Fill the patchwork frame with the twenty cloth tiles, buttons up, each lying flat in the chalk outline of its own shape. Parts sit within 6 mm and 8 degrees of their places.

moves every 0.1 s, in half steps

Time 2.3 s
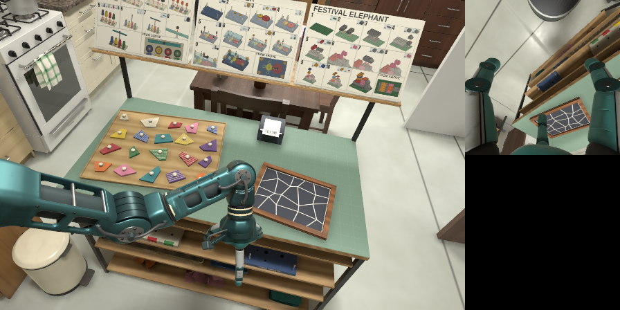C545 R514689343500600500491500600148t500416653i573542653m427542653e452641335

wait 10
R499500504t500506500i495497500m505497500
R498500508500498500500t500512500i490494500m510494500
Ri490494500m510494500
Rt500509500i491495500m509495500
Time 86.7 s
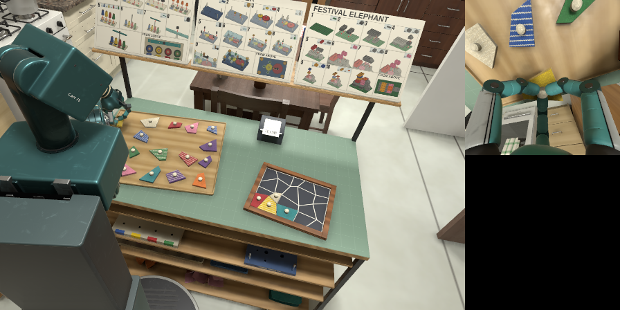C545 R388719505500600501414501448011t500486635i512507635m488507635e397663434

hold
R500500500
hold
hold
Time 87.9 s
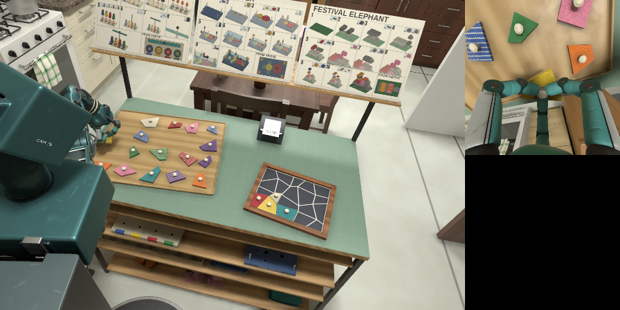C545 R383719475500600501416501446011t500486635i512507635m488507635e395663408

B432499509
B432499508
B436499509
B442500507
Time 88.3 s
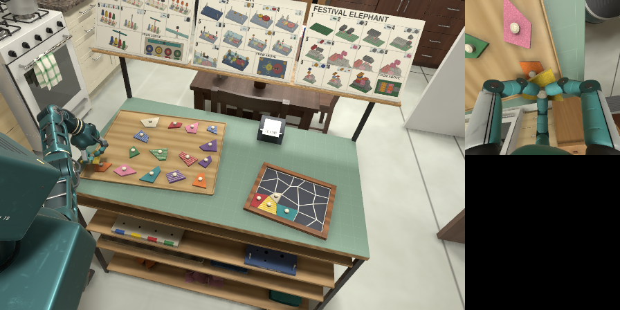C545 R379719446500600501418501443011t500486635i512507635m488507635e392663379

B451500506
B461500505
B473500505
B486500502
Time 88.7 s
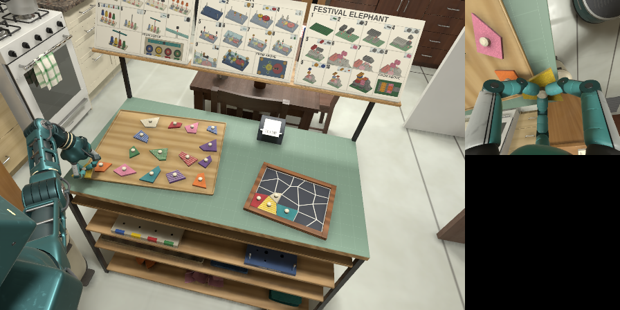C545 R378719431500600501418501442011t500486635i512507635m488507635e392663362

B496500498
B500500489
B501500476
R504498501 B500500463
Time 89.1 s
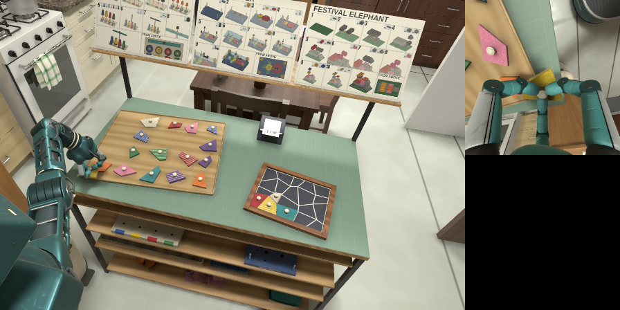C545 R384719433501600501416501446011t500486635i512507635m488507635e394663362

B500500452
R504498499 B500500443
B500500435
B500500427
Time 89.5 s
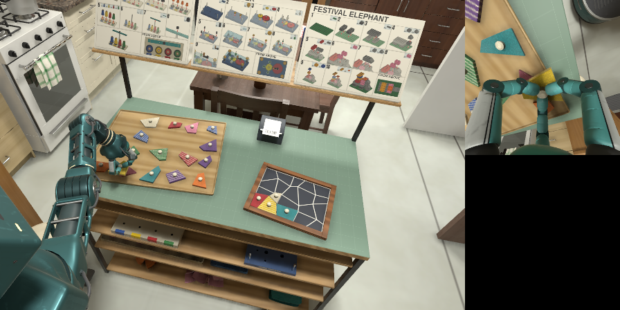C545 R413719438501600501408501461011t500486635i512507635m488507635e410663366

R502500500 B500500422
B500500419
R502498499500502500500 B500500417
B500500417
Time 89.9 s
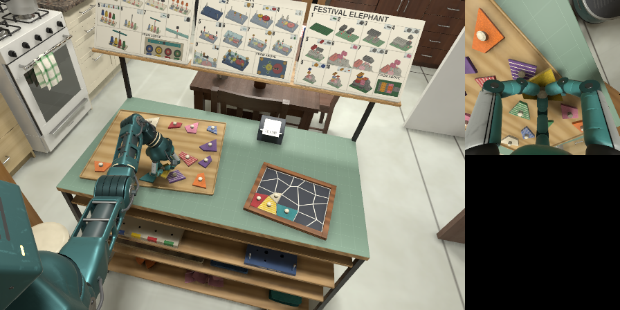C545 R454719436501600500401501484011t500486635i512507635m488507635e433663368

B500500419
B500500423
B500500429
B500500436
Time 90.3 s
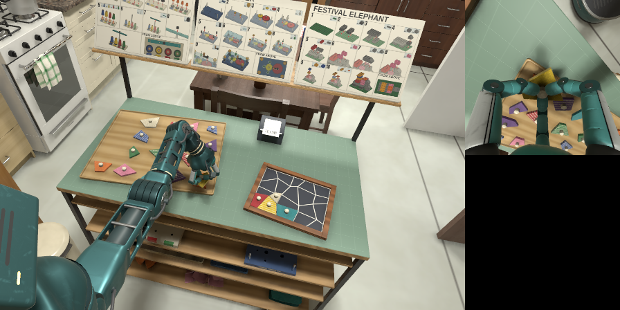C545 R490719427501600500400501506011t500486635i512507635m488507635e455663364

R498500500 B500500445
B500500455
R498500501 B500500466
B500500478
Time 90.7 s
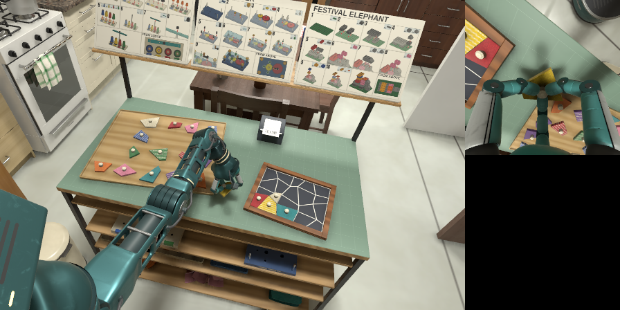C545 R509719418501600500402501518011t500486635i512507635m488507635e468663360

R498498501500498500500
R496500501 B506500504
B516500518
R499502504 B529501532
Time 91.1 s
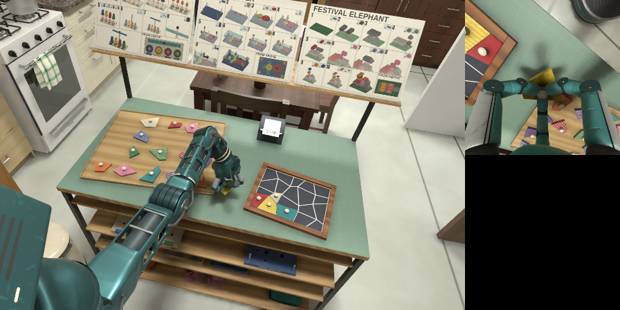C545 R508718421501600501401501516011t500486635i512507635m488507635e470663362

R502506507 B541502546
R500506508 B551503556
B559503564
B565504569
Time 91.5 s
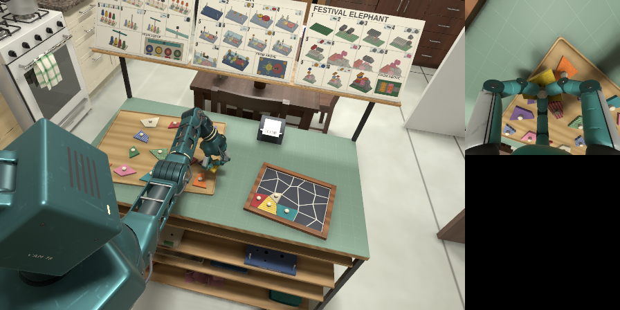C545 R494719451500600500400500498011t500486635i512507635m488507635e467663382

B568504574
R498500501 B568505575
B565505572
B560504565
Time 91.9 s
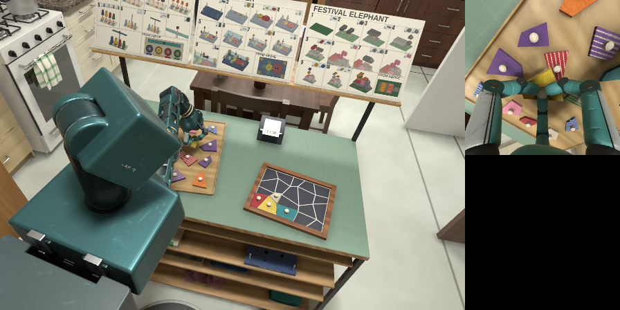C545 R469719483500600500403500477011t500486635i512507635m488507635e458663410

B553503555
R501496496 B544502546
B532502535
B520501521
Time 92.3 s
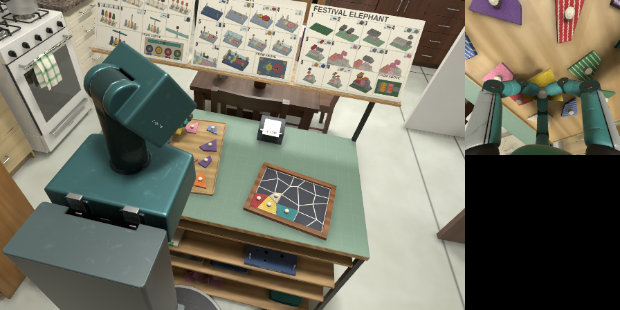C545 R453720500500600500406500465011t500486635i512507635m488507635e449663427

R501496496
R503496495
Rt500507496m513493490
hold
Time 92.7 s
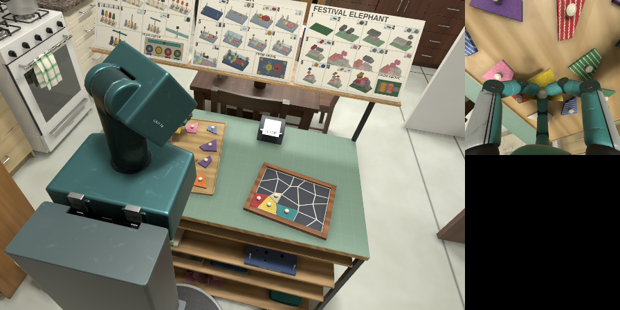C545 R453719500500600500406501465011t500486635i512507635m488507635e449663429

hold
R516504494500514500500 B500500500
R534502479498532500500
R560502463500552502500
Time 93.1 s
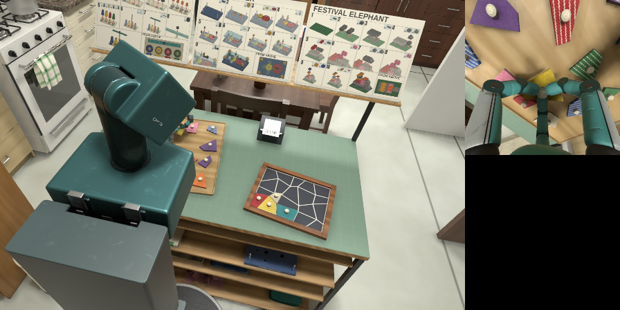C545 R457719498500600500402500479011t500486635i512507635m488507635e450665429

R580502458504568501500
R601504467512578503500i487493490m514492489
R615502484520580503500t500509494i485492488m515491487
R628500500528576503500t500510493i483491486m517490485
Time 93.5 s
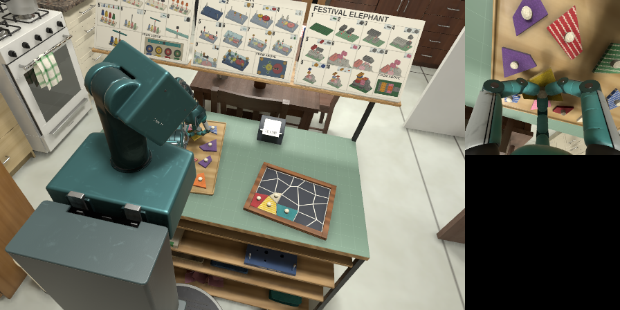C545 R479720493501599511406497533011t500486635i512507635m488507635e461672427

R633498510534572504500t500511493i483490486m518490485
R635498512536572505500
R634500506535574508500
R632500499534576512500
